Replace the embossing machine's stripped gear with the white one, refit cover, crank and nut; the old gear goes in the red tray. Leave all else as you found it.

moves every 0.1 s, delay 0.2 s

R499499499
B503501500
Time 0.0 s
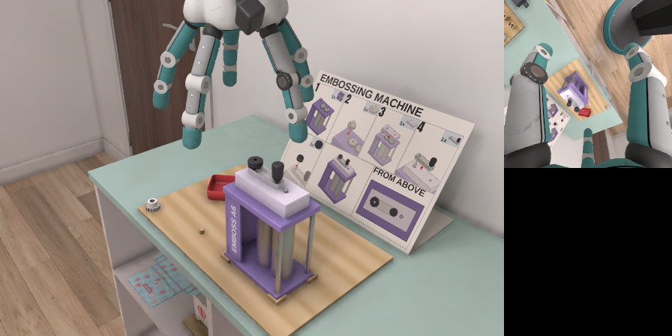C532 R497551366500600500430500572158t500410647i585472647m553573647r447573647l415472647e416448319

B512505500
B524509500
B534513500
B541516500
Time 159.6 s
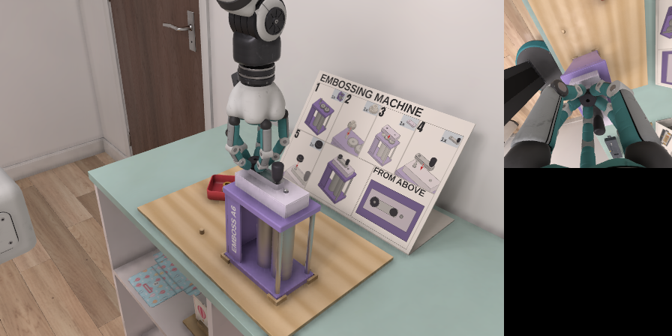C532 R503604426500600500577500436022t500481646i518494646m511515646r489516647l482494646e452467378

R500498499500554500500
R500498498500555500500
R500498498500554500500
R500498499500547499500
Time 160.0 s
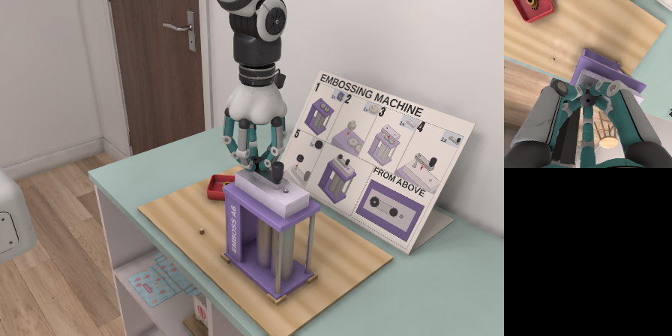C532 R503604426499600500508500400022t500481646i518494646m511515646r489516647l482494646e452467378

R500498499500536499500
R500498499501522500500
Rt500510495i489503494m490491493r508489493l512504494
Rt500508497i491503496m492493495r506491495l509503496
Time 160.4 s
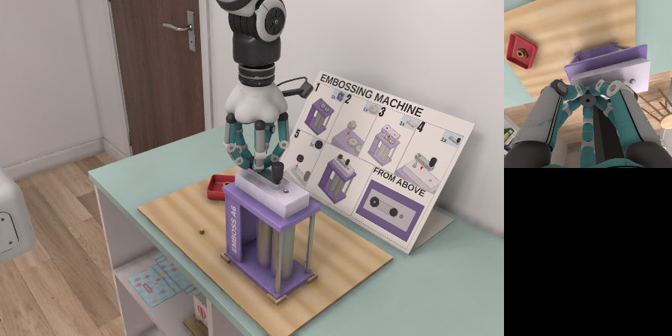C532 R503604426500600500449500414022t500481646i518494646m511515646r489516647l482494646e452467378

hold
Rt500508496
Ri491502495
Rt500505497i494501497m495495497r504494497l506502497
Rt500501500i499500500m499499500r501499500l501500500
Rt500499500i501500500m501500500r500501500l499500500
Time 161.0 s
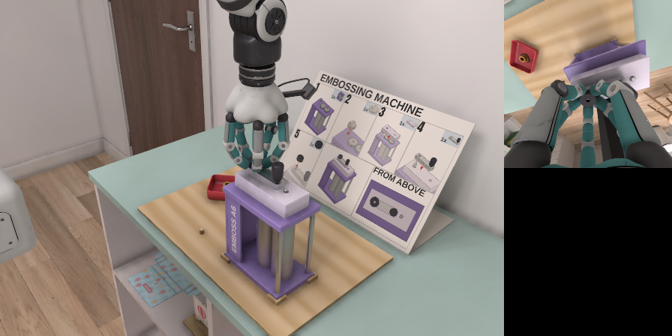C532 R503604426500600500446500416025t500480647i519494647m512516647r488517648l481494647e452467378

Rt500499500m500501500
R499499498i501500499m500501499r499500499l499500499
Rt500499499m500501499r499500499
Rt500496500i504498500m502503499r497503499l496499500
Rt500494500i505498500m503504500r497504500l495498500
R500497499500498500500t500496500r498503500
R500492499500494500500l498499500
R500489499500486500500i501500500
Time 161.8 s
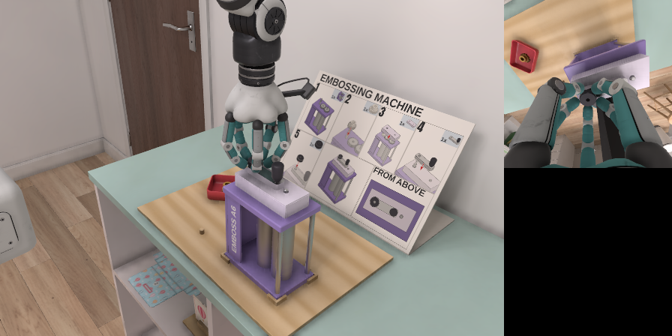C532 R503604426500600500446500416032t500476647i523492646m514519646r486520646l477493646e452467378

R500492498500473500500
R500497498500461500500
R500499499500452500500
R500500499500448500500
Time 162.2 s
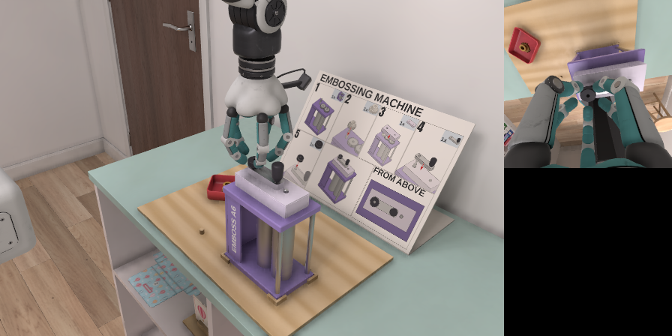C532 R503600426500600500466500406036t500474647i525492646m515521647r485521647l475492646e450465377

R500500499500447500500
R500499498500447500500
R499499498500446500500
R499499499500446500500
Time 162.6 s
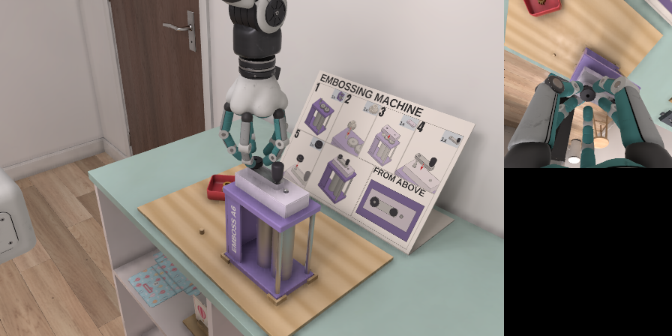C532 R503601426500600500537500407036t500474647i525492646m515521647r485521647l475492646e450465377

R500499499500446500500
R500499499500447500500
R500499498500447500500
R500499498500446500500
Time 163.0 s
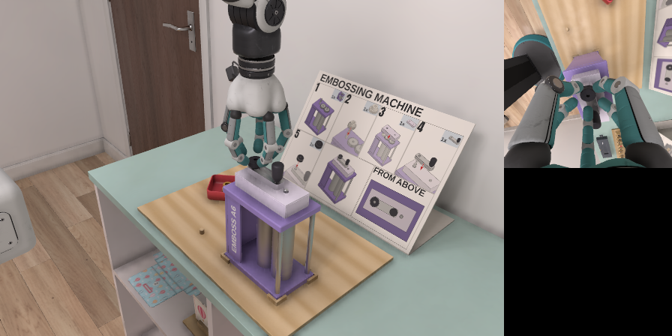C532 R503601426500600500592500462036t500474647i525492646m515521647r485521647l475492646e450465377

R500499499500446500500
R500499499500447500500
R500499499500447500500
R500499498500446500500
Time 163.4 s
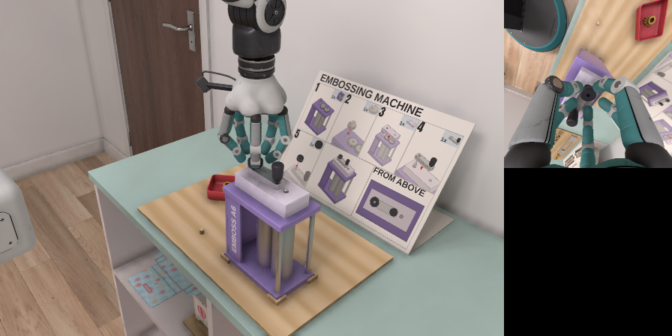C532 R503601426500600500592500538036t500474647i525492646m515521647r485521647l475492646e450465377

R500499498500446500500
R500499499500447500500
R499499499500447500500
R499500499500446500500
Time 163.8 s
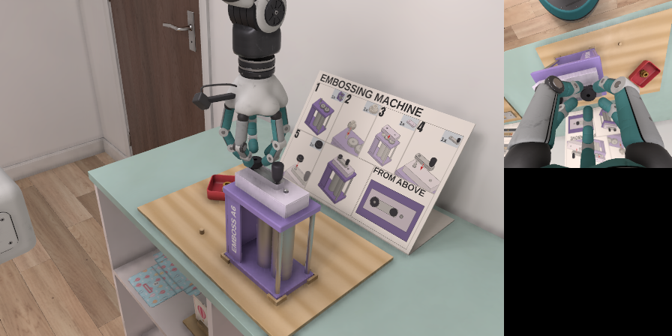C532 R503600426500600500538500593036t500474647i525492646m515521647r485521647l475492646e450465377

R500499499500446500500
R500499499500447500500
R500499498500447500500
R500499498500446500500
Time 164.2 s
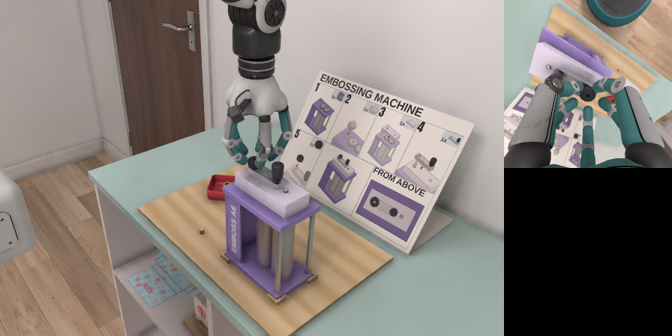C532 R503601426500600500461500592036t500474647i525492646m515521647r485521647l475492646e450465377

R500499498500447500500
R500499499500452500500
R499501499500460500500
R499506499500473499500
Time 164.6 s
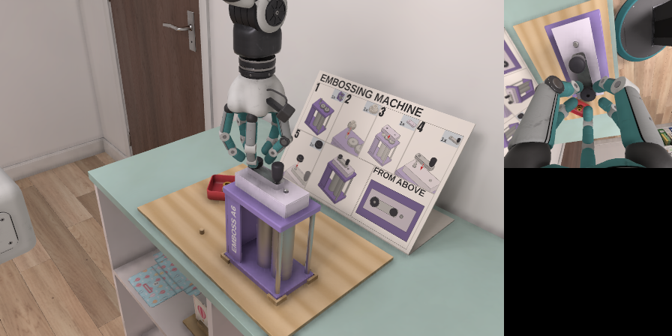C532 R503600426500600500407500538036t500474647i525492646m515521647r485521647l475492646e450465377

R500509498500485500500
R500506499
R500501499501499500500
hold
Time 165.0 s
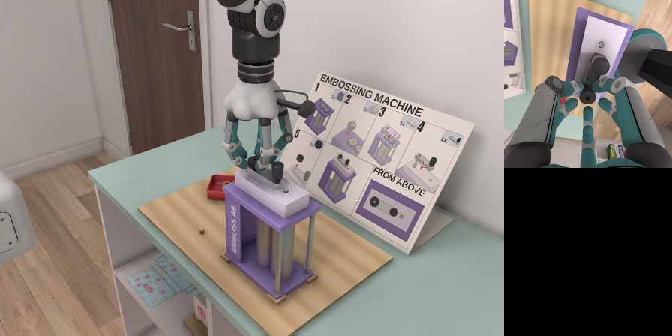C532 R503603426500600500400500496036t500474647i525492646m515521647r485521647l475492646e451466378

R500499498
Rt500502500i498500500m499498500r501498500l502500500
Rt500506500i495502500m497496500r503496500l505502500
R500499499500501500500t500505500i492503500m497496500l508503500
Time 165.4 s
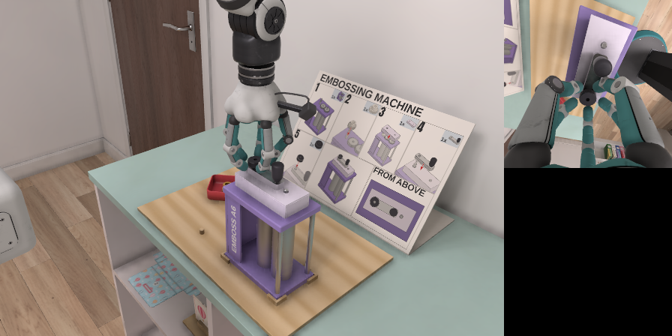C532 R503603426500600500400500495036t500474647i525492646m515521647r485521647l475492646e452467378

Rt500505500i496502500m497496500r503496500l504502500
R500499498500502500500t500505500i495501500m497495500r503496500l505501500
R500499498500504500500t500505500i500500499m497495500r503496500l501500500
R499499498500509500500t500503498i494502497m497496497r503496497l506502497
